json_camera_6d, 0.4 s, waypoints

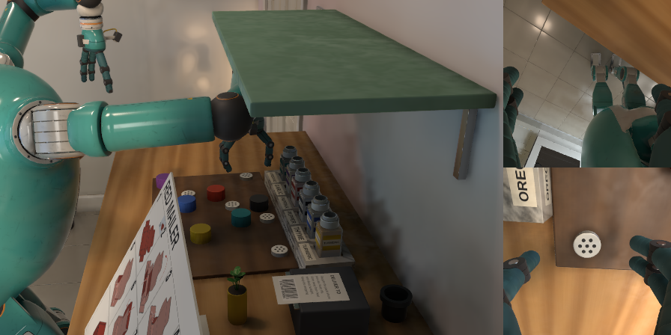R -13 -12 1449, -1 92 39, -96 9 -25, 90, tips 0 -57 146, 12 49 146, -12 51 147. L -427 -238 1557, 0 92 40, 60 32 -73, 126, tips 0 75 145, 12 -74 147, -12 -74 147. Base. Camera 617, 0 -92 -40
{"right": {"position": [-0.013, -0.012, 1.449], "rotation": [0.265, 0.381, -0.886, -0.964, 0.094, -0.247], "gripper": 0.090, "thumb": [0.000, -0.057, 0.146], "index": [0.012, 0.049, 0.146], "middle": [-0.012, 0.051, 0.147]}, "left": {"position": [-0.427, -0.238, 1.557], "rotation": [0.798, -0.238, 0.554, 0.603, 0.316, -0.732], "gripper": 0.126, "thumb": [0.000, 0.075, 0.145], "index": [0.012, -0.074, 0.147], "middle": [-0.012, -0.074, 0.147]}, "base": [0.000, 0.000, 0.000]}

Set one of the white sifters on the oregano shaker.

{"right": {"position": [-0.013, -0.008, 1.452], "rotation": [0.264, 0.383, -0.885, -0.964, 0.094, -0.248], "gripper": 0.058, "thumb": [0.000, -0.044, 0.144], "index": [0.012, 0.029, 0.131], "middle": [-0.012, 0.031, 0.130]}, "left": {"position": [-0.427, -0.238, 1.557], "rotation": [0.798, -0.238, 0.554, 0.603, 0.316, -0.732], "gripper": 0.126, "thumb": [0.000, 0.075, 0.145], "index": [0.012, -0.074, 0.147], "middle": [-0.012, -0.074, 0.147]}, "base": [0.000, 0.000, 0.000]}
